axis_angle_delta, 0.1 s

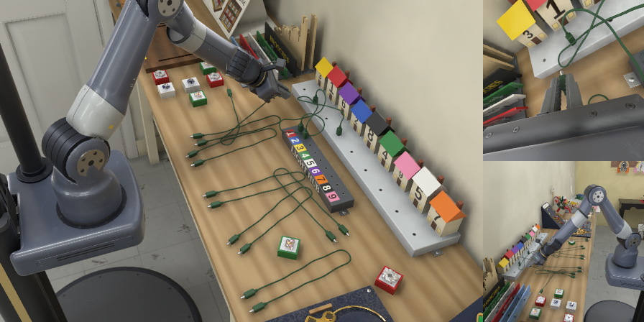R 642 213 921, 71 12 -69, -8 -96 -26, 11. Base. Camera 117 -913 1848, 24 68 -70, 94 -33 0

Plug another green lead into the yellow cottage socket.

position: 0.3 0.1 1.0; rotation: 0.74 0.15 -0.66 9.1; gripper: 0.0
base: 0.0 0.0 0.0
